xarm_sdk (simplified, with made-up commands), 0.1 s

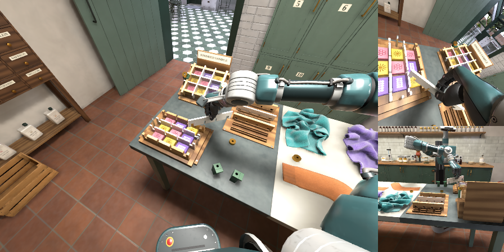R 505 -139 139, -1 -1 -100, 97 23 -1, 2, tips 15 37 125, 23 55 125, 6 53 125, -10 40 64, -20 36 58. Base. Camera 129 -12 554, 63 -6 -78, -10 -99 0
arm.set_servo_cartesian([505.4, -138.9, 139.5, -179.2, 0.3, 103.4])
arm.set_gripper_position(18)
arm.move_thumb(15.2, 37.0, 124.6)
arm.move_index(23.1, 54.6, 125.2)
arm.move_middle(6.4, 53.4, 125.3)
arm.move_ring(-9.6, 39.8, 64.3)
arm.move_little(-20.3, 35.6, 58.4)
base.move(0.0, 0.0, 0.0)

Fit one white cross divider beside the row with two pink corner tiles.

arm.set_servo_cartesian([509.8, -98.5, 139.1, -179.2, 0.2, 113.1])
arm.set_gripper_position(0)
arm.move_thumb(15.5, 45.8, 122.1)
arm.move_index(22.8, 51.6, 123.7)
arm.move_middle(5.8, 47.7, 122.5)
arm.move_ring(-9.7, 39.9, 64.2)
arm.move_little(-19.9, 35.5, 58.4)
